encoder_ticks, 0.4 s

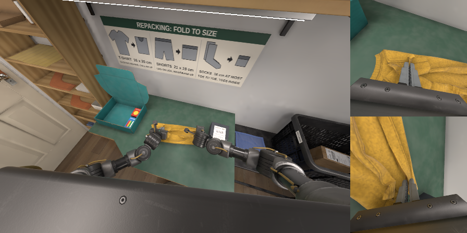R joints 34 22 -83 91 9 -72 -11, 533 -116 25, 64 -7 -77, 76 -8 64, 6. L joints 12 21 -57 95 29 -49 29, 528 139 34, 76 -8 -65, -11 -99 0, 3. Torso joints 882. Base. Head 6 54. Camera 122 7 768, 58 6 -81, 10 -99 0
2440,2299,1109,3079,2153,1233,1927,6,2181,2286,1400,3125,2377,1491,2375,3,882,0,0,2048,2114,2668

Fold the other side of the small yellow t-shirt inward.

2444,2300,1102,3079,2159,1233,1928,8,2178,2286,1395,3126,2389,1495,2368,18,882,0,0,2048,2115,2667
